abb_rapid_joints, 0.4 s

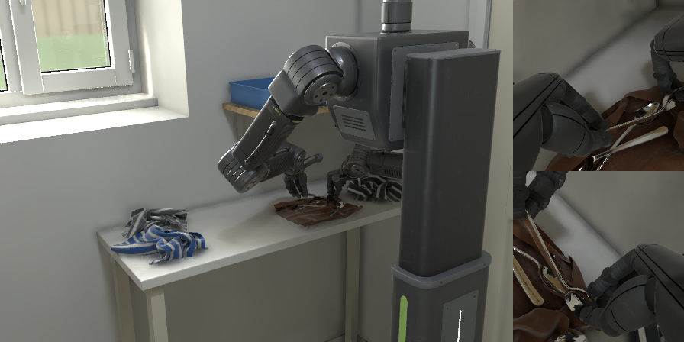R joints -3 22 -28 106 -20 -56 48, 476 -185 831, 24 -9 -97, 96 -10 25, 0, tips 14 30 104, 20 44 106, 5 41 104, -8 34 50, -18 34 45. L joints 38 17 -71 86 24 -44 55, 490 -83 854, -8 -34 -94, -93 37 -5, 0, tips 11 -36 104, 14 -46 105, 4 -44 105, -11 -39 102, -23 -40 91. Torso joints 823. Base. Camera -828 902 1420, 82 -50 -29, -53 -85 -3
T_ROB_R: MoveAbsJ [-2.6,22.4,-27.6,106.1,-19.9,-55.8,47.6], vmax, fine, tool0;
T_ROB_R: g_MoveTo 0.3;
T_ROB_R: Set_thumb [13.6,29.7,104.2];
T_ROB_R: Set_index [20.4,44.0,105.9];
T_ROB_R: Set_middle [5.3,41.1,104.4];
T_ROB_R: Set_ring [-8.0,34.0,50.0];
T_ROB_R: Set_little [-18.0,33.7,45.2];
T_ROB_L: MoveAbsJ [38.5,16.5,-71.2,85.5,24.2,-44.3,54.8], vmax, fine, tool0;
T_ROB_L: g_MoveTo 0.0;
T_ROB_L: Set_thumb [10.9,-36.1,104.4];
T_ROB_L: Set_index [13.8,-45.7,105.3];
T_ROB_L: Set_middle [3.6,-44.5,105.1];
T_ROB_L: Set_ring [-11.0,-38.8,101.8];
T_ROB_L: Set_little [-23.4,-40.4,91.3];
Set_torso [822.8];
Set_base [0.0,0.0,0.0];

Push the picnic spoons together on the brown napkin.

T_ROB_R: MoveAbsJ [-2.6,22.5,-27.6,105.9,-19.9,-55.7,47.6], vmax, fine, tool0;
T_ROB_R: g_MoveTo 0.0;
T_ROB_R: Set_thumb [13.0,36.1,102.3];
T_ROB_R: Set_index [18.8,38.5,103.9];
T_ROB_R: Set_middle [5.1,39.5,103.4];
T_ROB_R: Set_ring [-8.1,34.0,49.9];
T_ROB_R: Set_little [-17.9,34.2,45.4];
T_ROB_L: MoveAbsJ [38.6,18.3,-70.9,86.9,25.3,-44.1,54.1], vmax, fine, tool0;
T_ROB_L: Set_thumb [10.2,-54.2,96.3];
T_ROB_L: Set_index [16.6,-29.9,98.3];
T_ROB_L: Set_middle [4.0,-38.8,102.3];
T_ROB_L: Set_ring [-11.0,-38.7,101.8];
T_ROB_L: Set_little [-23.3,-40.4,91.3];
Set_base [0.0,0.1,0.0];
